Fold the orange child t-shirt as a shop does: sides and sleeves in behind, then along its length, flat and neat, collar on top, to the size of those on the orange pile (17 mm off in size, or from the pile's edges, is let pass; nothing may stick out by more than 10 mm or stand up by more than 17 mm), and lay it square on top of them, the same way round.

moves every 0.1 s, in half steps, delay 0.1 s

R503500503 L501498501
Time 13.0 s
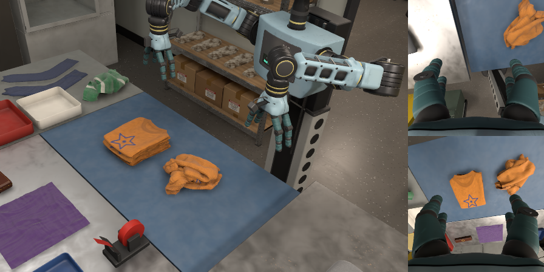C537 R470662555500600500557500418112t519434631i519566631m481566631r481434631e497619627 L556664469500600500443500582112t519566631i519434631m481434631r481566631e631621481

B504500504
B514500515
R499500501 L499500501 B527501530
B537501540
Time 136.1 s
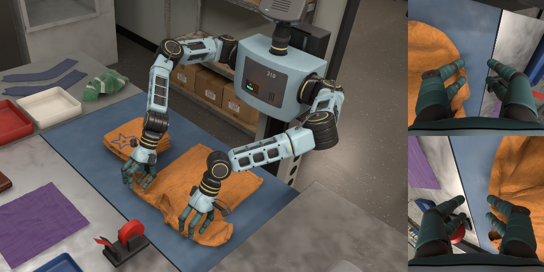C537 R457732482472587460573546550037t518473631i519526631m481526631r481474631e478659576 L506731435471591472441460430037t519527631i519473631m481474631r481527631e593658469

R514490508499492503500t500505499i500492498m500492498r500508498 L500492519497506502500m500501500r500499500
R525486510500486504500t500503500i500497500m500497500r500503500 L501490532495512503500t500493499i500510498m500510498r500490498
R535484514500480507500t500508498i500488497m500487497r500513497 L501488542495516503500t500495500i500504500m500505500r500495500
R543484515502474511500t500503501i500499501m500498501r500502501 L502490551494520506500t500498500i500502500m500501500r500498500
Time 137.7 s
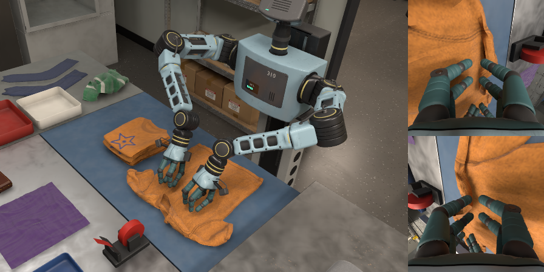C537 R485735488476585453546553571011t518486631i519513630m481513631r481487630e478651579 L505735463458587473429450451013t519515631i519486631m481487631r481514631e598655468

R489544479i500501501 L483544487e474526504
R476534473 L475534476e471524507
R470520467 L472520471
R466508465498500501500 L470508467
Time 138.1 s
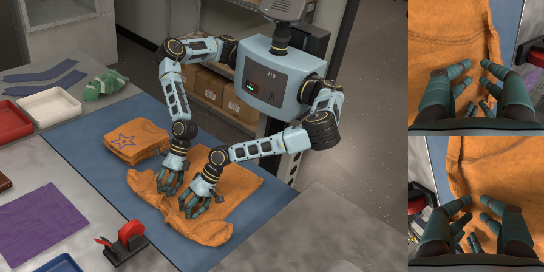C537 R483742484476585453547552571013t518485631i519514631m481514631r481486631e480657575 L502742461458587473429450451013t519515631i519486631m481486631r481514631e594658469

R462502463 L466502465
R458498460 L465500460
R455498460 L464500459
R454498458 L463498457
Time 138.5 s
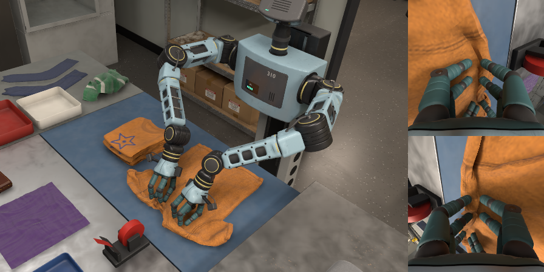C537 R476743477476585453546552571013t518485631i519514631m481514631r481486631e481661572 L497743454458587473429450451013t519515631i519486631m481486631r481514631e589661470

R454498458 L463498457
R452498457 L462498455
R450498458 L461496454
R453498463 L466498458
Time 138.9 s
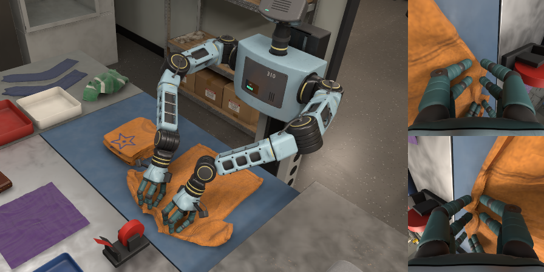C537 R468743470476585453546552571013t518485631i519514631m481514631r481486631e485667568 L490743447458587473429451451013t519515631i519486631m481486631r481514631e584665473

R463496471 L475496464
R476486484 L483486473
R485474495 L491474482
R492460503 L495458489
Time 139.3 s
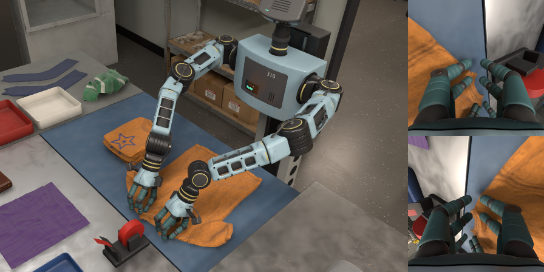C537 R462742465476585453547552571013t518485631i519514631m481514631r481486631e490674563 L485742440458587473429450450013t519515631i519486631m481486631r481514631e579670476

R493452507 L498450494
R495452508 L501452497
R497460507 L502462499
L503474501
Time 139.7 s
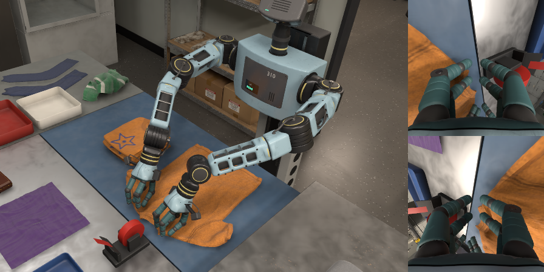C537 R460735465476585453546553571013t518485631i519514631m481514631r481486631e489670564 L485735439458587473429450451013t519515631i519486631m481486631r481514631e579667476

hold
R502496503
hold
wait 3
R503498505
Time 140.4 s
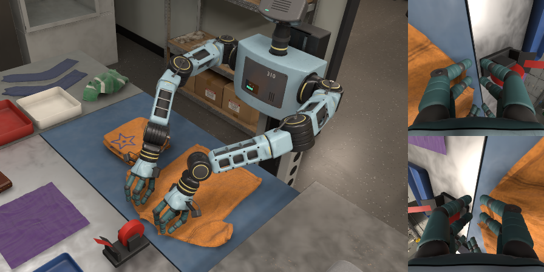C537 R460733465476585453546553571013t518485631i519514631m481514631r481486631e488668565 L485733439458587473429450451013t519515631i519486631m481486631r481514631e580666475

hold
hold
hold
B499501500
B495508500
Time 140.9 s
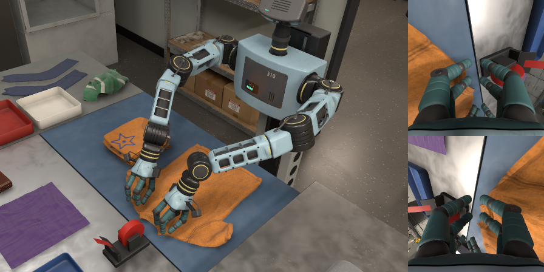C537 R460733465476585453546553571013t518485631i519514631m481514631r481486631e488668565 L485733439458587473429450451013t519515631i519486631m481486631r481514631e580666475

B488521500
B482533500
B480536500
L509496499501500502500 B483530501
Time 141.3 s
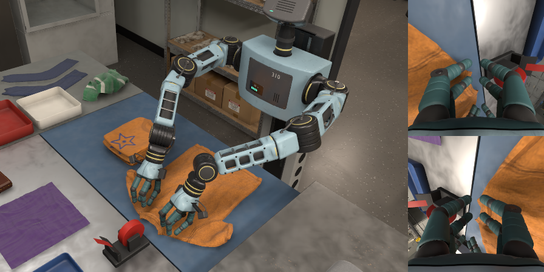C537 R468733464476585453547553571013t518485631i519514631m481514631r481486631e496668563 L492733437458587473429450451013t519515631i519486631m481486631r481514631e588666473

B490517501
hold
R486504509
hold
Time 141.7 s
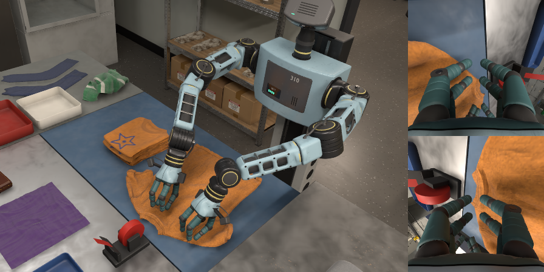C537 R479733460476585453546553571013t518485631i519514631m481514631r481486631e506668560 L504732433457586473429450450013t519515631i519486631m481486631r481514631e597666471

hold
hold
hold
hold
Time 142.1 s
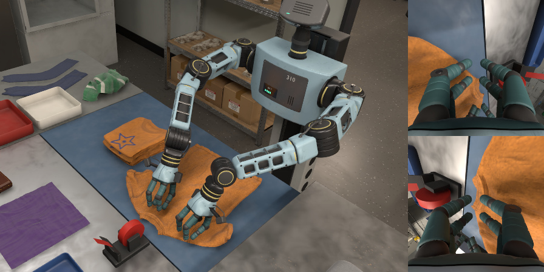C537 R478733460476585453546553571013t518485631i519514631m481514631r481486631e505668560 L503733434458587473429450450013t519515631i519486631m481486631r481514631e597666471

hold
hold
hold
hold
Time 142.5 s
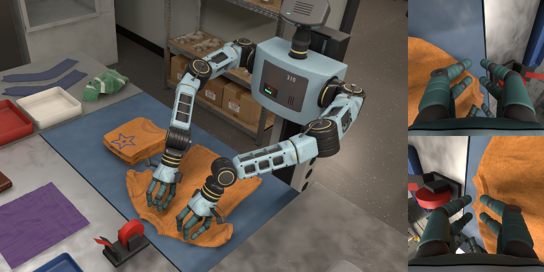C537 R478733460476585453546553571013t518485631i519514631m481514631r481486631e505668560 L502733434458587473429450450013t519515631i519486631m481486631r481514631e597666471

R505494511502500499500i500501500m500501500 L506494510502500499500i500499500m500499500r500501500
R507490522503500498500t500499500i500502500m500502500r500498500 L515490519502498496500t500501500i500498500m500498500r500502500
R512484537505502497500 L525484532504496495500
R516478551510502496500t500497500i500503500m500503500r500497500 L532478544505494492500t500502500i500498500m500498500r500503500
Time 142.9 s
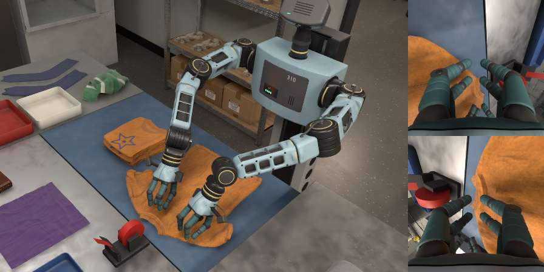C537 R478733461476585453547552572014t518485631i519515631m481515631r481485631e504667561 L503732435459587474429451450014t519515631i519485631m481485631r481515631e598665470

R520474565511504495500i500502500m500502500 L542476556506494491500i500498500m500498500r500502500
R523474573515504493500t500497500i500503500m500503500r500497500 L547474563507492489500t500503500i500497500m500497500r500503500
R524474579516504492500m500502500 L552476567509492487500
R524476579516502492500t500497500i500503500m500503500r500497500 L552476567509492487500t500503500i500497500m500497500r500503500
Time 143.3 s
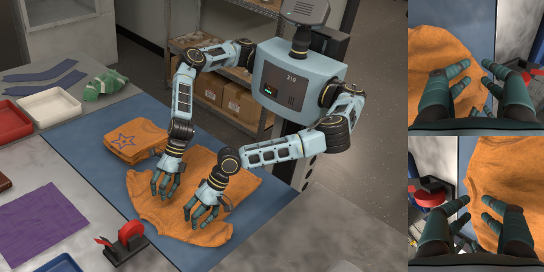C537 R481729471478588458549547573019t518482631i519518631m481517631r481483631e498660568 L509729443463590475429455446018t519517631i519483631m481483631r481517631e603659468

R525478581516502492500t500498500 L551478569509492487500
R527480580516504492500t500497500i500503500m500503500r500497500 L553482568510492486500t500503500i500497500m500497500r500503500
R527484580516504492500 L551484569510492486500
R526486578516504492500t500497500i500503500m500503500r500497500 L552486567510492486500t500503500i500497500m500497500r500503500
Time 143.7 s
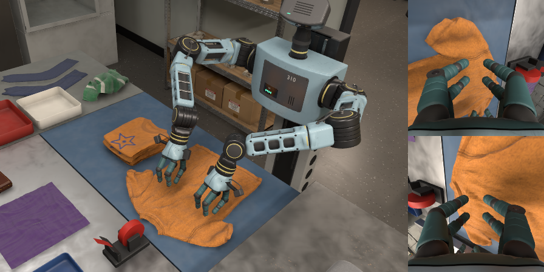C537 R485725484481592466552539576025t518480631i519520631m481520631r481480631e493654576 L518725454470593477429463441024t519520631i519480631m481480631r481520631e608654466

R526488578515502490500 L552490567510492486500e513476501
R527490580515504490500t500498500i500503500m500503500r500497500 L552490567510492486500t500503500i500497500m500497500r500503500
R527494580516504492500 L551494569509492487500
R527494580516504492500t500498500e490482537 L551494569509492487500
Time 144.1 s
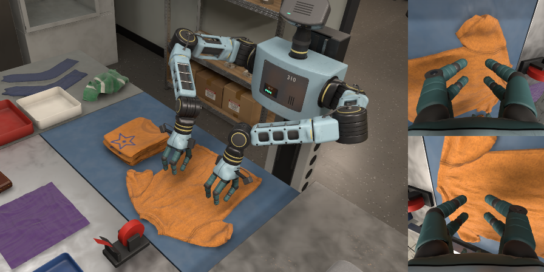C537 R489723497484595474555530578030t518477631i519523632m481523631r481477631e490650584 L526724465478596481429471436030t519523631i519477631m481477632r481523631e612650466

R529498579516502492500t500499500 L553496568510492489500
R528498582515502490500 L553500568511492488500
R530502585514502491500 L555502572511492488500
R531504590512504493500 L557506575510492489500
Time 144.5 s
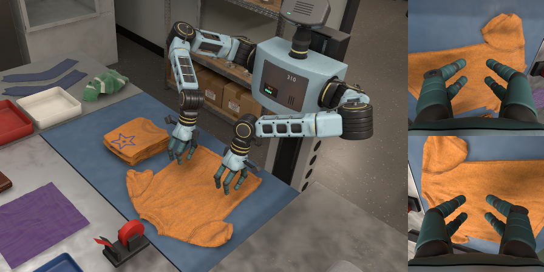C537 R494723510488598482558521579033t518475631i519525632m481525631r481475631e488647592 L535723476485598485431479431033t519525631i519476631m481476632r481524631e615647466

R533510593512504493500 L558508577511494491500
R533512593512502493500 L561512577511494491500
R533516590514502491500 L560514576511494491500
R532518588512502493500e494502551 L557518575511492491500e501496502
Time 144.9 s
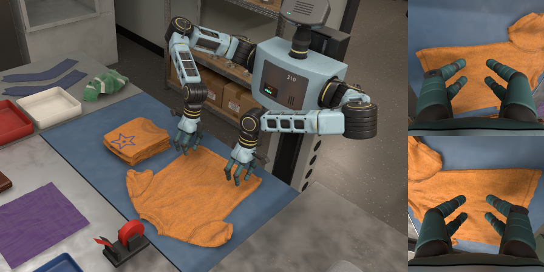C537 R499724525492599488560514579033t518475631i519525632m481525631r481475631e486647602 L544724488490599490433486427033t519525631i519475631m481476632r481525631e617646466

R531520582512502493500 L554520570511492491500
R530522578511502491500 L551522565511494491500
R527526568511502491500 L545526557511494491500
R526530559512504493500 L540530548509494492500
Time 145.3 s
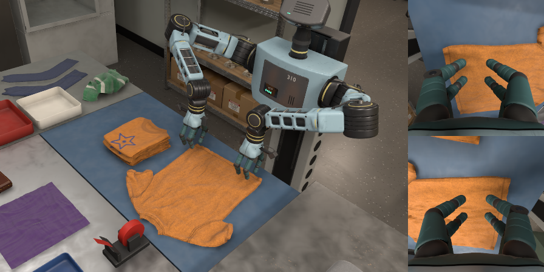C537 R504728539496600494561507579033t518475631i519525632m481525631r481475631e485647611 L553728500495600495435493424033t519525631i519475631m481476632r481525631e617646466

R524542549 L533542541507496493500
R522554538507502496500e491538508 L528554532
R516564525503500498500 L519564523
R510564515 L513564513
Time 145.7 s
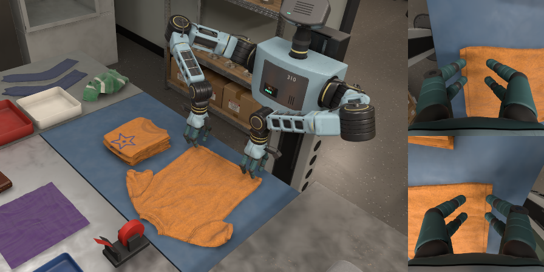C537 R508734547499600499563501578033t518475631i519525632m481525631r481475631e484651615 L559734507499600499437499422033t519525631i519475631m481476632r481525631e615648465

R505554508 L507554507
R505540504e494528494 L504540502
R504522502 L504524502
R503510501
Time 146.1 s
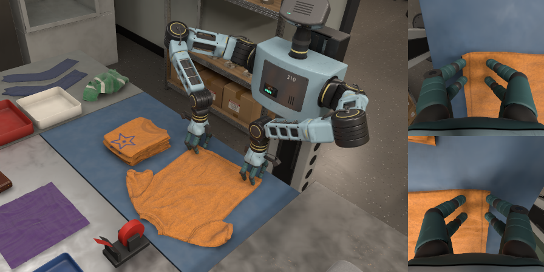C537 R509744549500600500562500578033t518475631i519525632m481525631r481475631e483657613 L561744509500600500437500422033t519525631i519475631m481476632r481525631e612653465

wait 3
Lm500499499
Ri500500499
R501500497 L502500499i500499499
hold
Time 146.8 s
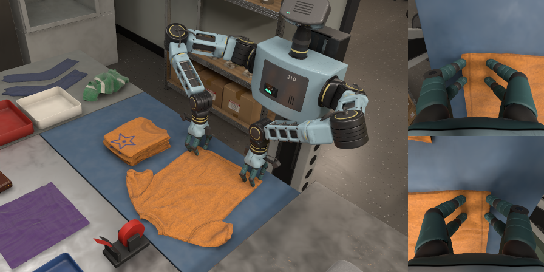C537 R509745549500600500562500578033t518475631i519525631m481525631r481475631e483658613 L561745509500600500437500422033t519525631i519476631m481475631r481525631e612654465

hold
L500500500i500499500
Li500500501m500500501
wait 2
R501502502 L503502501
R501504502 L502504499
hold
Ri500500501
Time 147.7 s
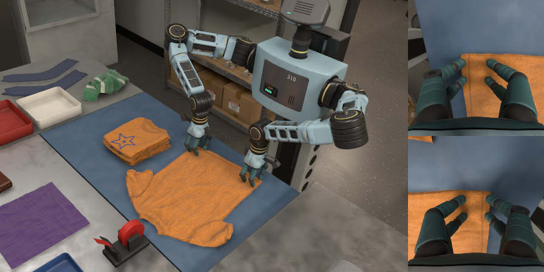C537 R509745549500600500562500578033t518475631i519525631m481525631r481476631e483658613 L561745509500600500437500422034t519525631i519475631m481475631r481525631e612654465

hold
Ri500501501r500499500
Rm500501500 Lm500500499
hold
Rt500503499i500496499m500496499r500504499 Lt500497499i500505499m500505499r500496499
Rt500507498i500489497m500489497r500511497 Lt500492498i500513496m500513497r500488497
Rt500512497i500482495m500483495r500517495 Lt500487496i500521493m500521494r500480493
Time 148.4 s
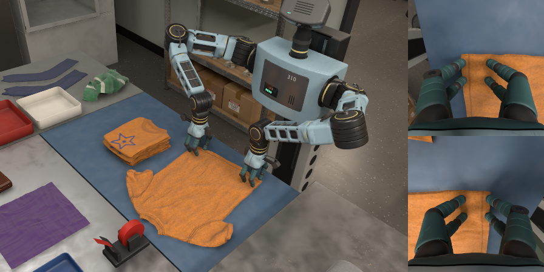C537 R509745549500600500562500578032t518476631i519524631m481524631r481476631e483658613 L561745509500600500437500422033t519524631i519475631m481475631r481524631e612654465

Rt500510497i500484495m500484495r500515495 L501502502t500488496i500520493m500519493r500481493
R503500501t500505499i500492498m500492498r500507498 Lt500493498i500510497m500510497r500490497
Ri500499501m500499501r500501501 Lt500499501i500500501m500501501r500499501
R503498501t500499502i500503503m500503503r500497503 Lt500501502i500496503m500498502r500502502
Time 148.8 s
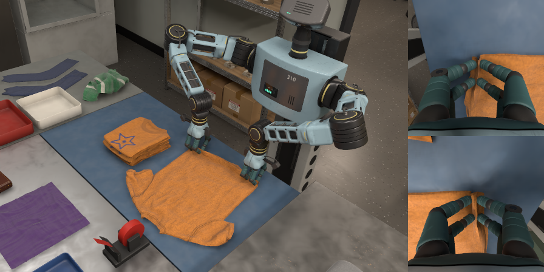C537 R509746549500600500562500578006t518486628i519509627m481509626r481490626e483659613 L561746509500600500437500422003t519513627i519494626m481492626r481509626e611654465

Ri500503502m500504502r500497502 Lt500502502i500495503m500497502r500503502
Rt500498501i500505501m500505502r500495502 Lt500503501i500494502m500495502r500505502
Rt500495501i500507502m500508502r500493502 Lt500506502i500491503m500491503r500508503
Rt500493501i500509502m500509502r500491502 Lt500507502i500490503m500489503r500510503
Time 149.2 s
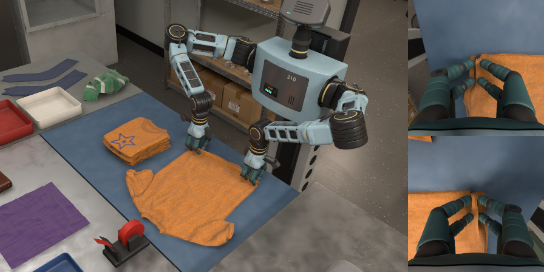C537 R509746549500600500562500578010t518485630i519512629m481512629r481488629e483658613 L561746509500600500437500422009t519514629i519489628m481489628r481511628e611654465

Ri500508502r500492502 Lt500507501i500491502m500490502r500509502
Rt500495501i500507501r500493502 Lt500505501m500492501r500507501
Ri500506501r500494501 Lt500504501i500495501m500493501r500506501
Rt500497501i500505501 Lm500494501
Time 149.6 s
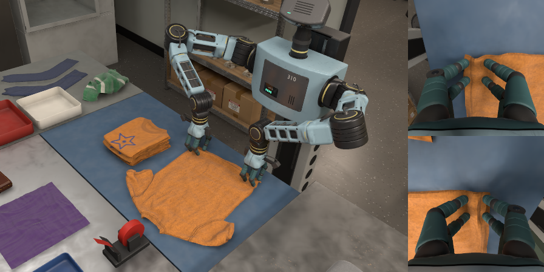C537 R509746549500600500562500578024t518479631i519519631m481520631r481480631e483658613 L561746509500600500437500422025t519521631i519480631m481480630r481520631e611654465

Rt500499500i500501500m500499500r500499500 Lt500501500i500499500m500498501r500501500
Rt500506498i500490497m500491497r500510497 Lt500494498i500510497m500509498r500490497
Rt500514496i500479493m500481493r500521493 Lt500487496i500519493m500519494r500480493
Rt500519492i500471487m500473487r500529487 Lt500483493i500526489m500526489r500474489
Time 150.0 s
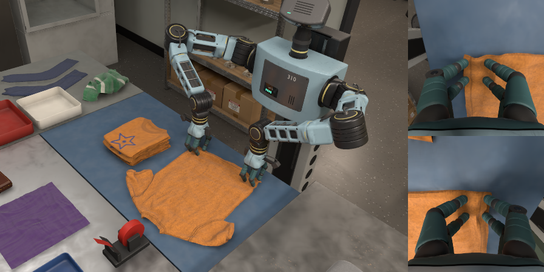C537 R509746549500600500562500578022t518480630i519518630m481517630r481482630e483658613 L561746509500600500437500422021t519520630i519482630m481481630r481518630e611654465

Rt500516493i500476488m500477488r500524488 L503500501t500485494i500522490m500523490r500478490
Rt500508498i500489496m500487495r500514495 Lt500492498i500511496m500512495r500489496
Rt500505499i500493498m500490497r500510497 L503498501t500495499i500506498m500508497r500492497
Ri500494498m500491497r500509497 Lt500495499i500505499m500507498r500493498
Rt500506498i500492497m500489496r500511496 Lt500494498i500507497m500509496r500492497
